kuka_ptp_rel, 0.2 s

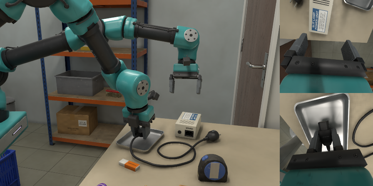R joints -19 51 104 -25 21 -19, 641 -19 34, 14 23 -96, 87 -49 1, 29. L joints -8 68 35 3 83 74, 822 131 142, -10 -37 -92, -91 40 -7, 94. Camera 596 -810 405, 5 96 -28, 100 -5 0

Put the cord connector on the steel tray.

R: PTP_REL {A1 0.48, A2 0.89, A3 -0.06, A4 -0.96, A5 -0.83, A6 0.56}
R: GRIP(0.4)
